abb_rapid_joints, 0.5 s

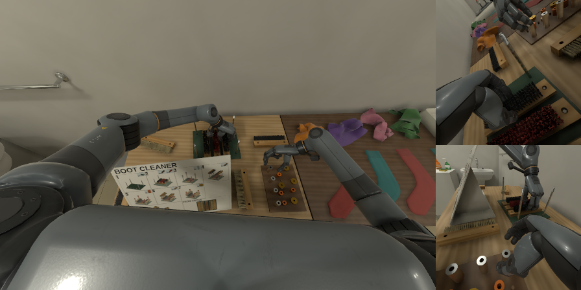R joints 4 46 -19 94 93 -77 -42, 403 -239 80, -46 26 -85, 49 87 0, 49, tips 17 14 124, 26 79 125, 6 79 125, -13 40 67. L joints 56 27 -83 51 -69 39 116, 553 -8 52, -3 9 -100, -18 98 10, 24, tips 16 -25 123, 25 -65 124, 6 -65 124, -13 -42 56. Torso joints 783. Base. Head 4 60. Camera 116 4 741, 50 3 -87, 7 -100 0
T_ROB_R: MoveAbsJ [4.0,46.2,-18.6,93.9,93.0,-76.8,-41.5], vmax, fine, tool0;
T_ROB_R: g_MoveTo 49.2;
T_ROB_R: Set_thumb [17.1,13.7,123.6];
T_ROB_R: Set_index [26.5,79.3,124.7];
T_ROB_R: Set_middle [5.6,79.5,124.7];
T_ROB_R: Set_ring [-13.1,40.4,66.7];
T_ROB_L: MoveAbsJ [56.2,26.9,-83.5,51.2,-69.0,39.2,115.9], vmax, fine, tool0;
T_ROB_L: g_MoveTo 23.9;
T_ROB_L: Set_thumb [16.2,-24.8,123.1];
T_ROB_L: Set_index [25.2,-65.0,124.3];
T_ROB_L: Set_middle [5.6,-65.4,124.1];
T_ROB_L: Set_ring [-13.5,-42.0,56.3];
Set_torso [783.3];
Set_base [0.0,0.0,0.0];
Set_head [4.0,60.0];

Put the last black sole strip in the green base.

T_ROB_R: MoveAbsJ [5.0,43.8,-20.5,89.1,91.7,-75.6,-44.9], vmax, fine, tool0;
T_ROB_R: g_MoveTo 34.8;
T_ROB_R: Set_thumb [17.2,21.1,123.7];
T_ROB_R: Set_index [26.2,71.1,124.7];
T_ROB_R: Set_middle [5.6,71.2,124.7];
T_ROB_R: Set_ring [-13.3,40.5,66.0];
T_ROB_L: MoveAbsJ [58.3,30.5,-84.0,56.8,-70.1,39.7,119.9], vmax, fine, tool0;
T_ROB_L: g_MoveTo 26.9;
T_ROB_L: Set_thumb [16.1,-23.4,123.1];
T_ROB_L: Set_index [25.2,-66.0,124.3];
T_ROB_L: Set_middle [5.6,-66.4,124.1];
T_ROB_L: Set_ring [-13.5,-42.1,56.3];
